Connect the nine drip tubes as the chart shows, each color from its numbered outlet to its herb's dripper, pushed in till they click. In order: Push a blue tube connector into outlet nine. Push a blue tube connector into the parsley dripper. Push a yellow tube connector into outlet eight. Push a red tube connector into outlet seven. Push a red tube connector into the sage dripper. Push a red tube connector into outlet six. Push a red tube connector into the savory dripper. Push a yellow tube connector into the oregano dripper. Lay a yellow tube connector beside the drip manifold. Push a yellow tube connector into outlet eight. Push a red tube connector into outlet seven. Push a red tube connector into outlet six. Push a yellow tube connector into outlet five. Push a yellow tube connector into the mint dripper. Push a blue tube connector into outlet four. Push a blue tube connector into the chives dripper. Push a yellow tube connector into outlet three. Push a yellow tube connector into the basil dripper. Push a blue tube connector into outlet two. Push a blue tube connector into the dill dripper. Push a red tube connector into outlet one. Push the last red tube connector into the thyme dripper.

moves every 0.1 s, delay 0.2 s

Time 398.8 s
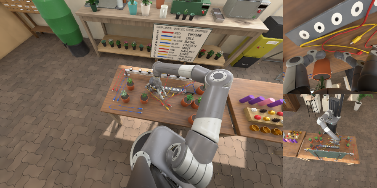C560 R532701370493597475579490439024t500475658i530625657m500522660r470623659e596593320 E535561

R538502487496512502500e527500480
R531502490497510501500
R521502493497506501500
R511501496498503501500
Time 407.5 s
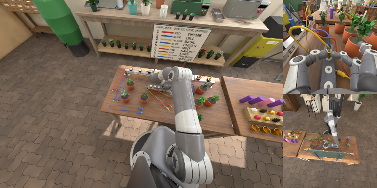C560 R593696378593531480480498402006t500483659i530595676m500512661r470595677e551598333 E535561

R500504500
R500507499
R500509500
R500510499
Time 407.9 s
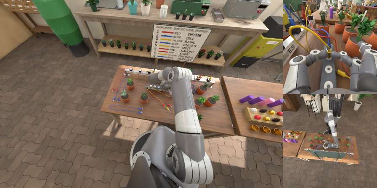C560 R593697378593531480480498402006t500483659i530595676m500512661r470595677e551599333 E535561

R500510499
R500508499
hold
R500501499
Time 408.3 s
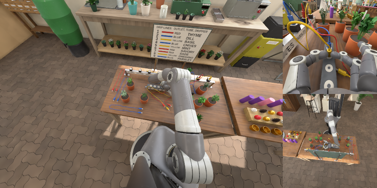C560 R593699378593530480480498402006t500483659i530595676m500512661r470595677e551601334 E535561

R500498499
hold
R500498499
hold
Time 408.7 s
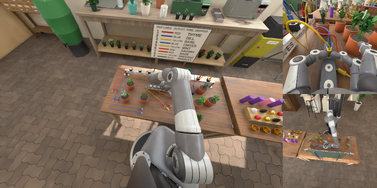C561 R593699378593531480480498402006t500483659i530595676m500512661r470595677e551601333 E535561

hold
Rt500513492m500481488
Rt500505498m500493497
Rt500499500m500501500
Rt500498500m500502500
Rt500496500m500504500
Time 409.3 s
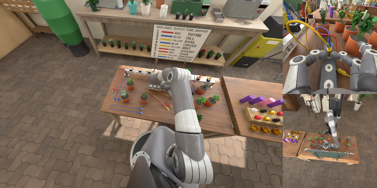C561 R593698378593531480480498402006t500483659i530595676m500511661r470595677e551600333 E535561

Rt500495500m500505500
Rt500493499i500515492m500510500r500515492
Rt500495499i500517491r500522487
Rt500497499i500517490r500522486
